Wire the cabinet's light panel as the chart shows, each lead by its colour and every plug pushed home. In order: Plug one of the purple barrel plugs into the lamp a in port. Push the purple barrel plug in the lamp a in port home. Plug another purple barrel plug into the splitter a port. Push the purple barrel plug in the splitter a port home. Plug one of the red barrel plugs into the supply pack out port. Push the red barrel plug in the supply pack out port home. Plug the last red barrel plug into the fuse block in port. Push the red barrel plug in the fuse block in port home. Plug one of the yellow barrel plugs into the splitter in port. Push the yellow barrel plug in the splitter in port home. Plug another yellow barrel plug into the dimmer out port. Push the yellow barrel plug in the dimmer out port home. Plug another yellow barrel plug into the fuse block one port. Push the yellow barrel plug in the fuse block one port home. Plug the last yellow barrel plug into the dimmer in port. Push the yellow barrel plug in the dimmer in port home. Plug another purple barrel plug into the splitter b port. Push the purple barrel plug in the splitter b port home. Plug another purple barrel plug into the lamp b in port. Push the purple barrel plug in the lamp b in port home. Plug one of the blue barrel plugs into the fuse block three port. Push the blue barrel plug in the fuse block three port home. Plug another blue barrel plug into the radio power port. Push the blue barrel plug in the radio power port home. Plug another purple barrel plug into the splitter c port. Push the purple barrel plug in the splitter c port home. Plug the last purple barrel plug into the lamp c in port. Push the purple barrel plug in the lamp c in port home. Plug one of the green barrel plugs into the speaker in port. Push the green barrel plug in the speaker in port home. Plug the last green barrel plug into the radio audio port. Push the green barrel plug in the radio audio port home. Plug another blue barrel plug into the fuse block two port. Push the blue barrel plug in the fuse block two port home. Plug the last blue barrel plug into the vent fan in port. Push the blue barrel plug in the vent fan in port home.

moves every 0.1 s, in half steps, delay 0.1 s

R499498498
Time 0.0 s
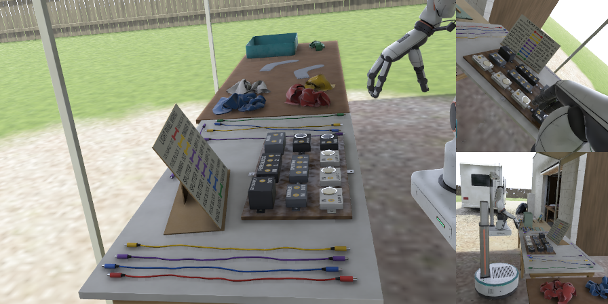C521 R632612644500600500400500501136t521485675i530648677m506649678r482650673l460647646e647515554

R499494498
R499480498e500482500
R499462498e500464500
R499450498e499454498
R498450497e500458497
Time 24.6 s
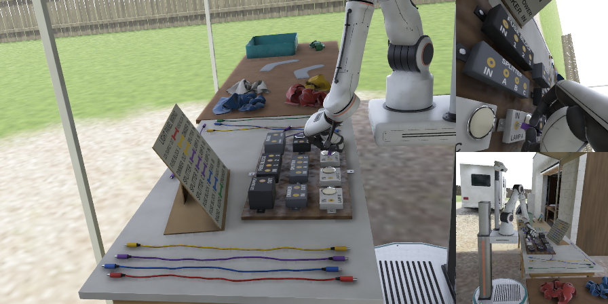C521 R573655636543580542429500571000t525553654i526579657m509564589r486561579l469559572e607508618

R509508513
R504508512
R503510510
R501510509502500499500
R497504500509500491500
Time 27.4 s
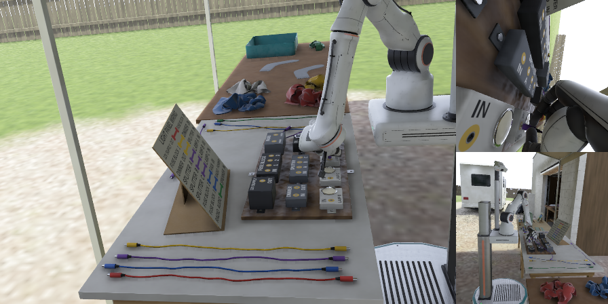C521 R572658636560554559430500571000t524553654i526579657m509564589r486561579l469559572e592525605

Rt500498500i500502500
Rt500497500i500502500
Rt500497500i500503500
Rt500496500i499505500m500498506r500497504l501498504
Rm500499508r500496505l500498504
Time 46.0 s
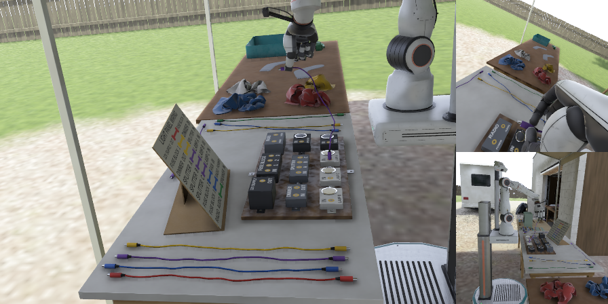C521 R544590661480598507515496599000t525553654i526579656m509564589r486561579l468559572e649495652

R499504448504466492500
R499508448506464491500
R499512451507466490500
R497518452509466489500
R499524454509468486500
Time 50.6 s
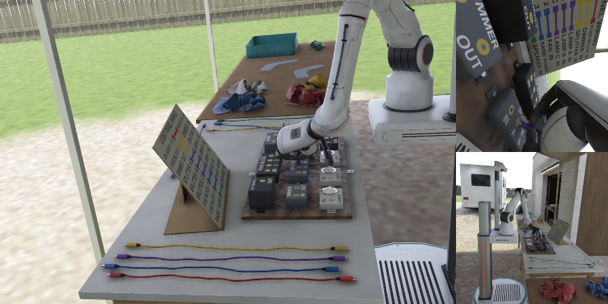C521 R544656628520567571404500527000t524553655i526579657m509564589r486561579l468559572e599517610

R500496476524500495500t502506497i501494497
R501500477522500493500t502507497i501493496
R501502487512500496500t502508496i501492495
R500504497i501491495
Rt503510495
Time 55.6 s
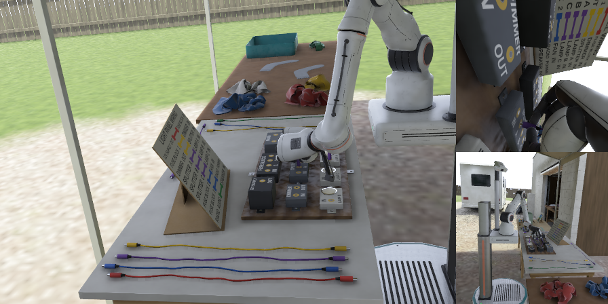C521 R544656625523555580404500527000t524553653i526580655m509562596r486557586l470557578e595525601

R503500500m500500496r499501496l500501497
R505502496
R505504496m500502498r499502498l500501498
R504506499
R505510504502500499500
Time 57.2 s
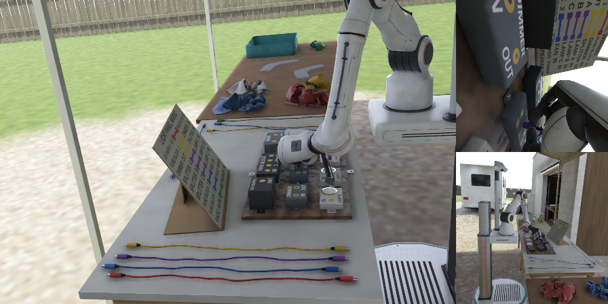C521 R545658624523554581404500528000t524553654i526580655m509564589r486561580l469559572e595527600

R501500502t500499500
Rt500498500i500502500
Rt500498499
Rt500496500i500504500
Rt500497499
Rt500497500i499502500m500499503r500499502l500499502
Ri499501501m500498509r500496505l500499504
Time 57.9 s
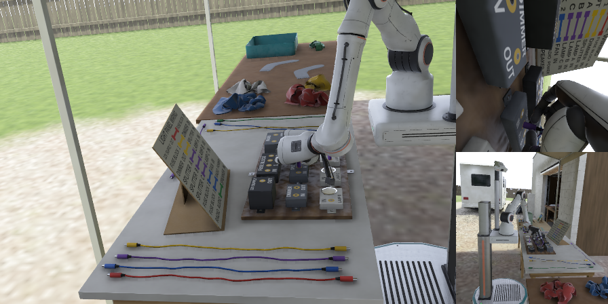C521 R545658624523554581404500528006t523548653i526586655m509564589r486561580l469559572e595527600

R500498500498500501500t501497501i499503501m500497511r500497509l500498504
R498492494494498502500t501497501m499498510r500499506l501498507
R498484487490500503500i500503500m499500503r500500504l501500505
R497468475481502504500i500501500m500500503r500500503l501500504
R492456466474502504500m500500503r500500503l500500502
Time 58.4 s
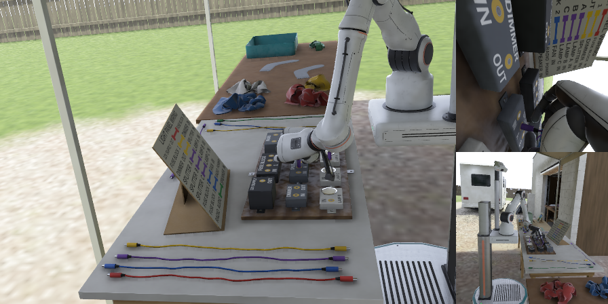C521 R544656622522559578404500527009t524544654i525589656m509561601r486558588l469557580e596525602

R490442465470506500500m500500503r500500503l500500502
R489434471470510492500m500501503r500500503l500500502
R488424474469510488500r500500503
R490422473469508485500l501499501
R491426467470504482500l501499501
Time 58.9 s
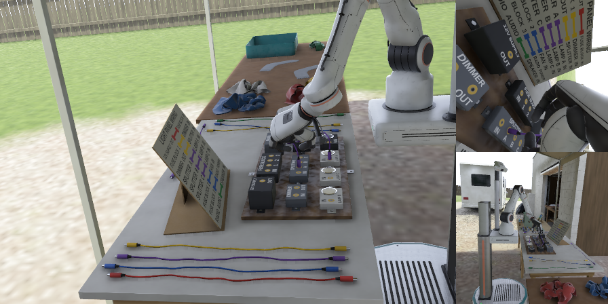C521 R541640612529577557406513532010t524544654i525590656m509562605r486558593l469557583e606510615

R494436458470500480500
R497452445470494480500
R497470435472490478500
R499488427473486477500
R499498421473484477500
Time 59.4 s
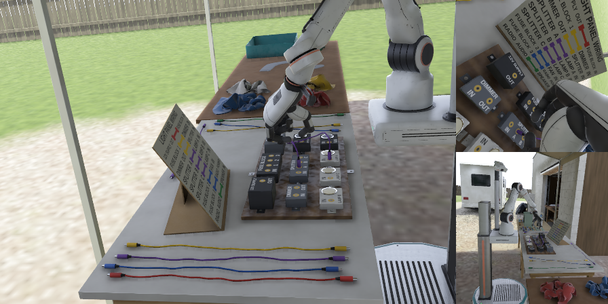C521 R540628596542582538409537520010t524544654i525590656m509562605r486558594l470556584e611504625

R502504424475482479500
R503506423473480480500
R503508423471480481500
R502508422470480482500
R503508423471480484500
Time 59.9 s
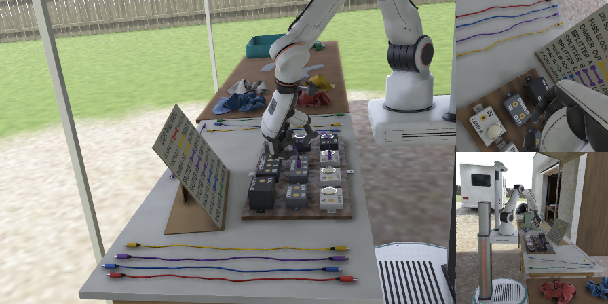C521 R541629573552581528417555492010t524544654i525590656m509562605r486558594l470556584e606508621

R503508423471480487500
R503508423469478488500
R504508420467478489500
R504508420469480491500
R504508420468480494500
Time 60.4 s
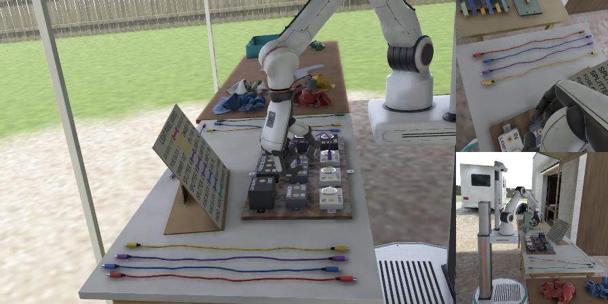C521 R541631551556581519429558460010t524544654i525590656m509562605r486558594l470556584e599513616

R504508420468480496500
R505510419468478496500
R507512421467480499500
R507514421468482501500
R507514421470482502500
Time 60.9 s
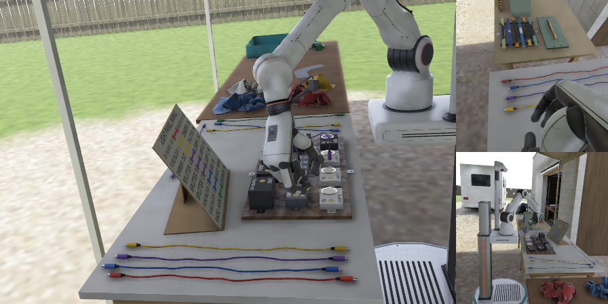C521 R542633528555583508442545432010t524544654i525590656m509562605r486558594l470556584e594520610

R507516418468482504500
R505518422468484504500
R506522424469486505500
R507528425470488507500
R510534426470488507500
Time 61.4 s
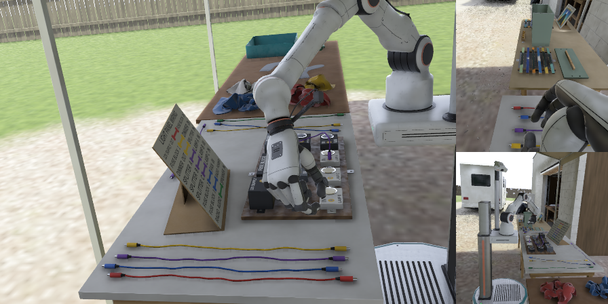C521 R542638505551586495455522414010t524544654i525590656m509562605r486558594l470556584e589530603

R507542435473490507500
R506552444476494508500
R506562461482496506500
R505564476488498504500
R503552490
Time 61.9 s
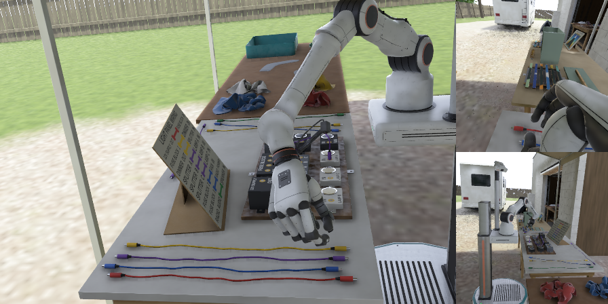C521 R543649490547587484462503408010t524544654i525590656m509562605r486558594l470556584e585543595

R504536499
R504520502497502500500
hold
hold
hold
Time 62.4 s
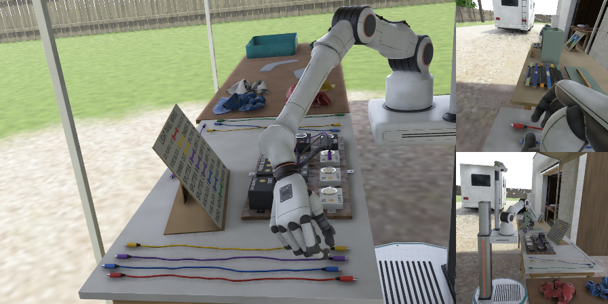C521 R543658488547586481462500408010t524544654i525590656m509562605r486558594l470556584e583548593

R510514490t500502500i500497500
R518530477i500498499
R522538472t501506498i501494498m500500497r500500497l500500498
R519534471t500499500i500499500m499500500r500499500l500500501
R520532473500502503500t500503499i500496499m500500498r500500498l500500499
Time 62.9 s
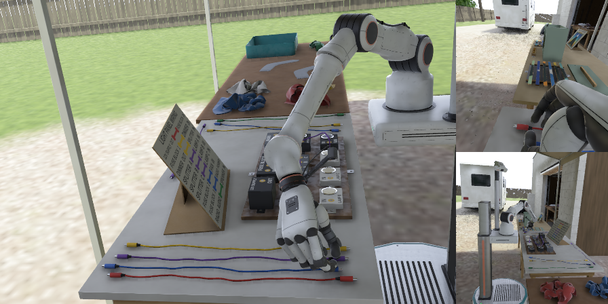C521 R546664483547586481462500407005t525548654i525586655m509562604r486557592l470556583e584553590

R520532476t500499501i500501501m500500502r500500502l500500501
R513524483t500502500i500498500m500500501r499500500
R504516495t500499501i500501501m500500502r500500501
R500508503
R502510503
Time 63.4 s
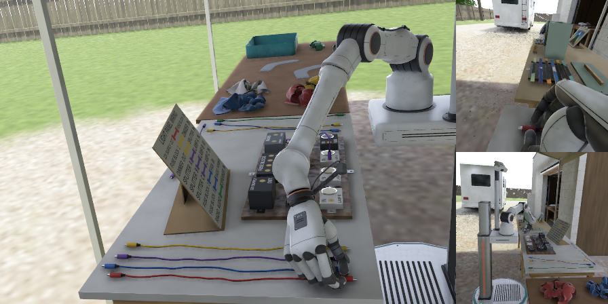C521 R548671479546587481462500408004t525548654i525585656m509561605r486557593l469556584e585559587

hold
hold
Rt499499501
Rt499500500
Rt499503499i500497499m500500499r500500499l501500499
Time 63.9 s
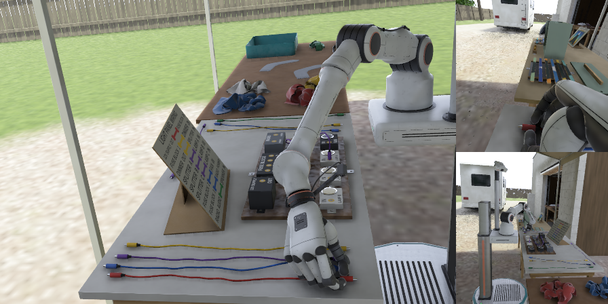C521 R548672479546587481461500408005t525547654i525586656m509561605r486557593l469556584e584559587

Rt500506498i501494498m500500496r500500496l501501496
R501502502t500508497i501492497m500500495
Rt500507498m500500495r500500496l501501496
Rt499502500i500498500m500500495r500500496l501501497
Rt499498502i500502502m500500496r500500496l501501497
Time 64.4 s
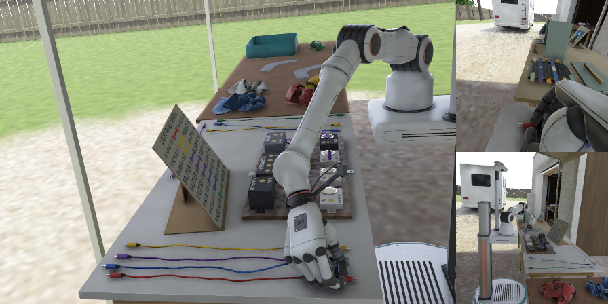C521 R548672479546587481461500408000t526552652i526580654m509561599r486557589l470557580e584560586

Rm500500496r500501496l500500497
Rm500501499r499502499l500500499
Ri499502501m500501503r499501502l500499502
Rm500500505r499500504l500499504
Rt499498501m500500505r500499504
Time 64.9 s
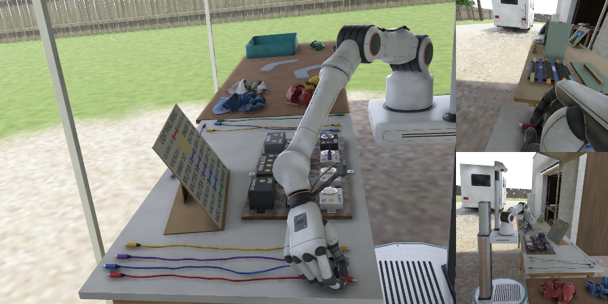C521 R548672479546587481461500408000t526552653i526582656m509562597r486558587l470557578e584560586

R502498503t499500501i500500501m500500504r500500503l501499503
Rt499502499i500497499
Rt500506498i501494497m500500498r500501498l501500499
Rt501510496i502490495m500500495r500500496l501501496
Rt500509497i501492497
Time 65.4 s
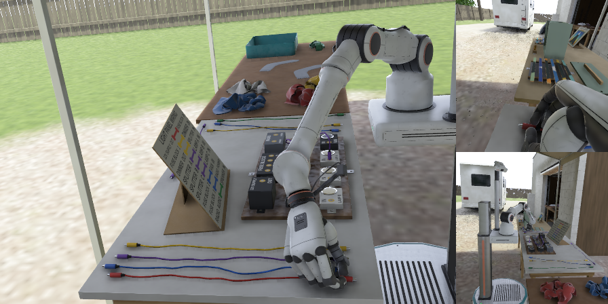C521 R548672479546587481461500408000t525552653i526581656m509562601r486558590l470556581e584559587

Rt500505499i501496499m500500496r500501496l501501497
Rt499503499i500498500m500500496r500501496l500501497
Ri501497499m500500496r500501496l500501497
Rt500505498i501496498m500500496r500501496l500501497
R501496502t500506497i501495497m500501496l500501497
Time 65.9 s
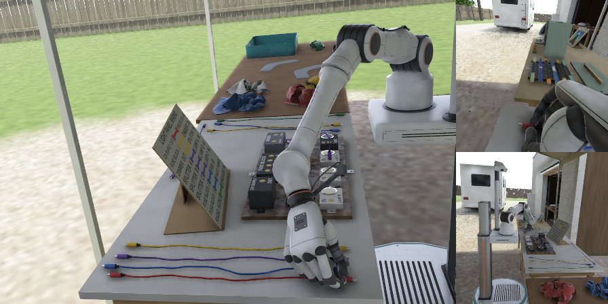C521 R548672479546587481461500408000t525553654i526580656m510562593r486559583l470558575e584559587

R501492502t500507497i501494497r499501497
R501486502t500505498i500496498m500502498r499502498l500501498
R501482502t500503498i500498499m500501498
R500476503
R497472502
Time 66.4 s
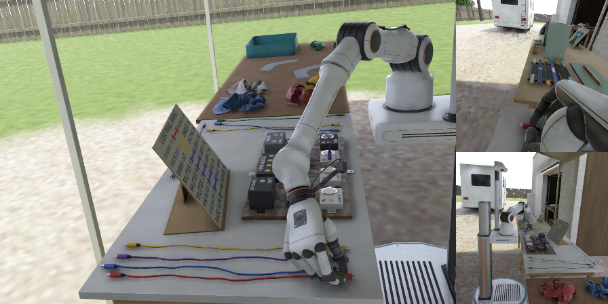C521 R548669479546587480461500408000t525553654i526580656m510564589r486561579l469559572e585558587

R492472503t501504499i501496499
R492474503
R495482504
hold
hold
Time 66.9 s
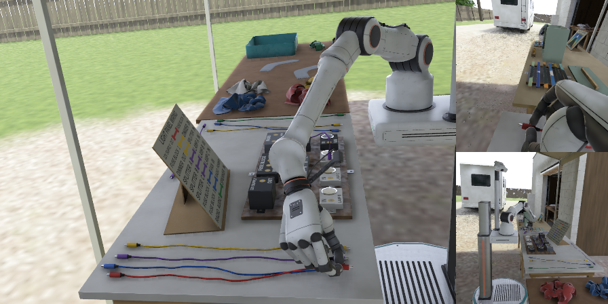C521 R546664479546587481461500408000t525553654i526580656m510564588r486561579l469559572e585555588

R508482501501502494500
R516464501502506489500
R524440500503512483500t500505498i500496498m500500501
R533424498503514478500
R538410494504516472500
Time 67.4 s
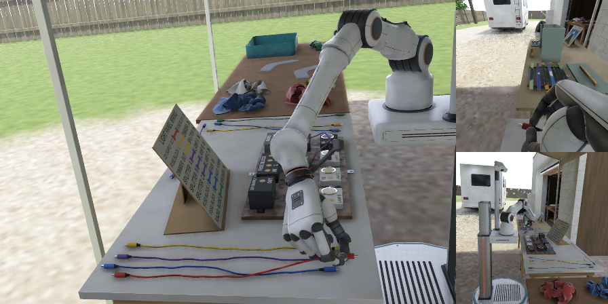C521 R550654479553582478455505411000t525553654i526580656m510564589r486561579l469559572e586550589

R541406495506516471500t501506497i501495498
R541406495506516471500t501507496i501494497
R541406495506516471500t501508496i501493497
R541406495506514471500t501509496i501492496
R541404495506514471500t502510496i502491496
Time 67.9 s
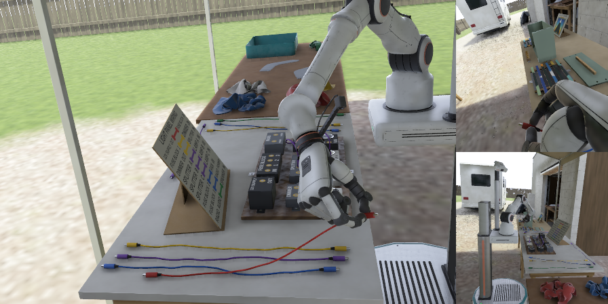C521 R562629476569567471445522420000t525554654i526580656m510564589r486561579l469559572e593536593

R542406497507514472500t502510495
R542408497507514472500
R542406494506514474500t501510495
R541406495507512475500
R539404496507512475500
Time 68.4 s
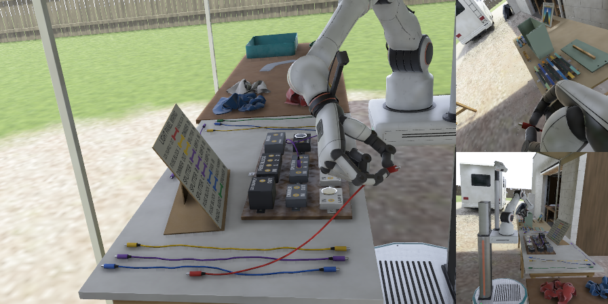C521 R573603474579550463442541430000t525554654i526580657m510564589r486561579l469559572e600524599

R532402496507514475500
R515406497507516475500
R493412498505518476500
R464428499505522476500
R442446502505524476500
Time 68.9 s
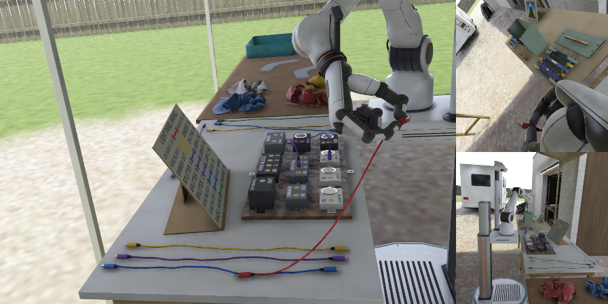C521 R577578472581534452442558443000t525554654i526580657m510564589r486561579l469559572e606516604

R424466504507524475500
R418480506508526474500
R416494507508526477500
R416496507507526475500
R411498508507528475500
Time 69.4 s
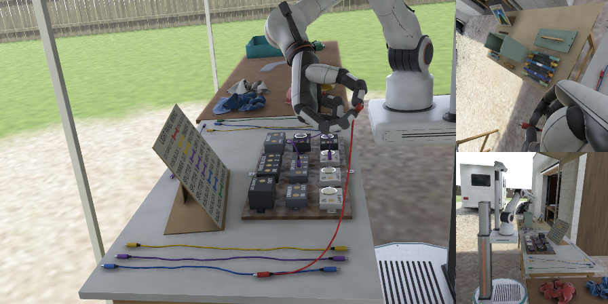C521 R555571472573520435446575462000t525554654i526580657m510564589r486561579l469559572e600520605

R413498506508528477500
R417498511507526475500
R419502517507526475500
R429508525508526477500
R438512533510526476500
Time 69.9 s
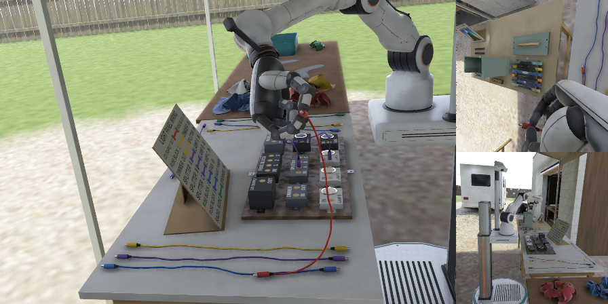C521 R530571474559510420458589480000t525554654i526580657m510564589r486561579l469559572e589529603

R449516542510524473500
R463520547511522475500
R475524550513522473500
R486524552513520473500
R492526553514518472500
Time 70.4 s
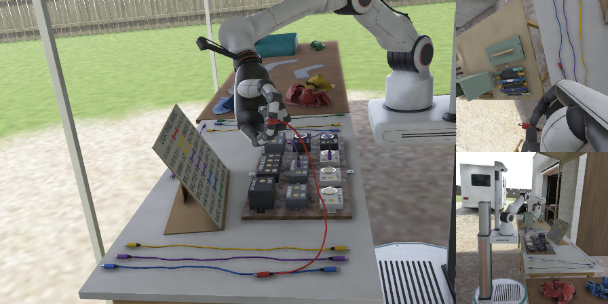C521 R517577486541506409480598498000t525554654i526580657m510564589r486561579l469559572e585530608

R497526554514518472500
R500528554514518472500
R503526555516518474500
R503528555517518473500
R503526555516518471500
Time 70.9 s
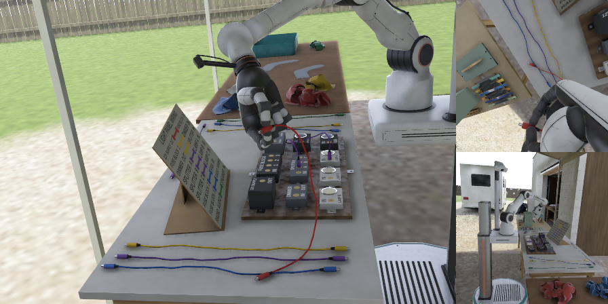C521 R515585500525509404507599512000t525554654i526580657m510564589r486561579l469559572e587524614

R503526555514518472500t502510495
R505526554516518474500
R503528555516518474500
R503528555514518472500
R501528556514520472500
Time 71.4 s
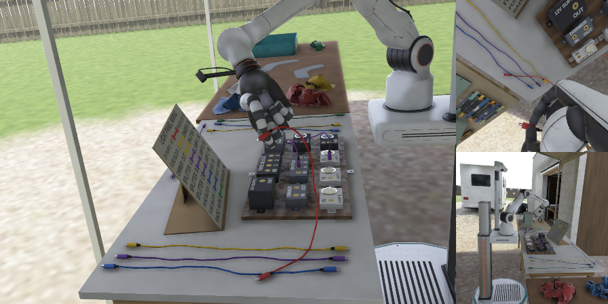C521 R515593515510518402536591520000t525554654i526580657m510564589r486561579l469559572e587521619

R501528556516520474500
R503526555516520474500
R502526553514520475500
R502526553514520475500
R501530556516522474500
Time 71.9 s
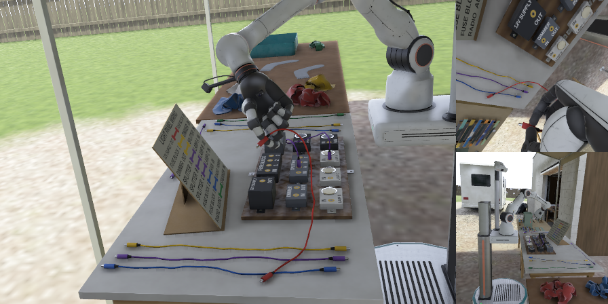C521 R514602529496530405562576521000t525554654i526580657m510564589r486561579l469559572e587519624

R500528554516522474500
R500528554516522474500
R500528554514522475500
R500528554514522475500
R500528554513522473500
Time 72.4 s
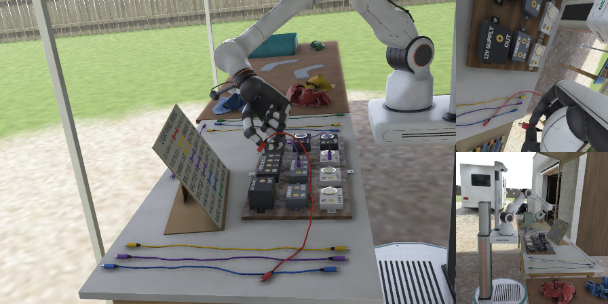C521 R513611545485545412582555514000t525554654i526580657m510564589r486561579l469559572e586518628

R500528554513522473500
R500528554514522475500
R499526553516522474500
R499526553514522475500
R497528554514522475500
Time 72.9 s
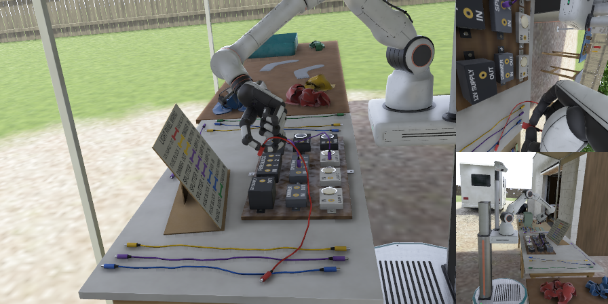C521 R512620560481560422595531501000t525554654i526580657m510564589r486561579l469559572e582520632

R497530554514522475500
R497530554514524475500
R499532553514522475500
R498534548514522475500
R498542541512518479500
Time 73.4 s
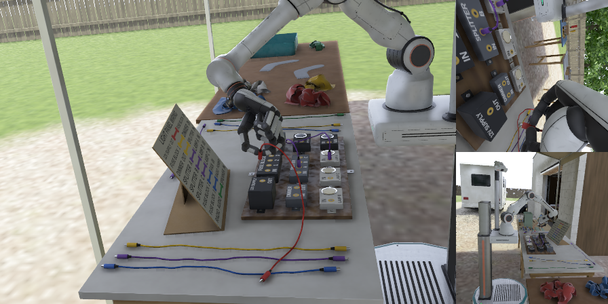C521 R511630575482574435598509482000t526554654i526580657m510564589r486561579l469559572e578524636

R499548533510514483500
R499550518506508491500
R499544508503504498500
R501536504
R501522502
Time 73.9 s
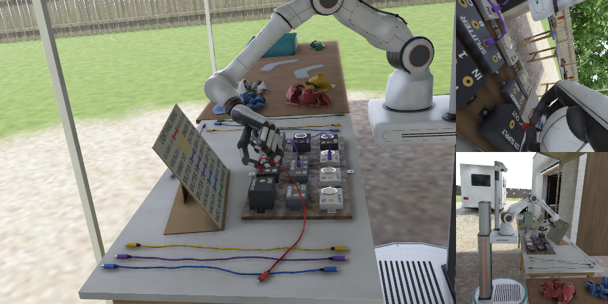C521 R510643581485580442596499473000t526554654i526580657m510564589r486561579l469559572e571531638

Rt502509495i500493497
R503500500t502506497i500496498m500500499r500501499
Rt501505498i500497499
R501498502
hold
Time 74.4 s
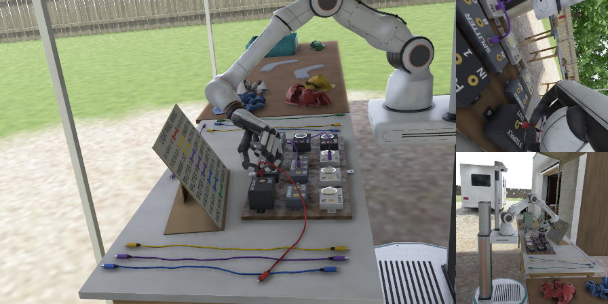C521 R510645581484580442596500473000t526554654i526580657m510564588r486561579l469559572e570532637

hold
hold
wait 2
R502500496
R501504492
R503506490
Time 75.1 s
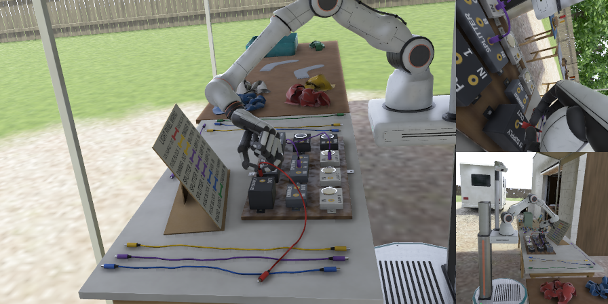C521 R510645580484580442596500473000t526554654i526580657m510564588r486561579l469559572e570533637

R504506492
R505508494
R506508495497500500500
R505504504485500503500
R505498514476500508500
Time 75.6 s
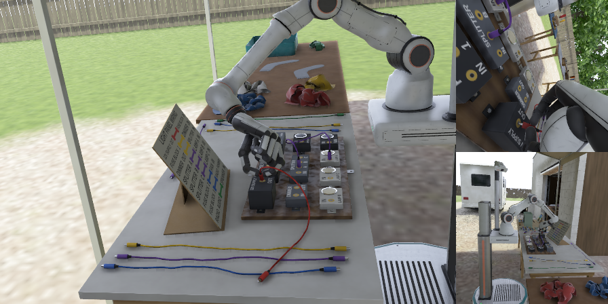C521 R510648578484580441596499473000t526554655i526580657m510564588r486561579l469559572e569534636

R506496518470500510500t501506497i501495497m500500501
R506498518469500508500i501494497
R506502518470500507500t501508496i501493496
R505502516471500508500t502509495i502492496
R503502510482500506500t502510495i502491496
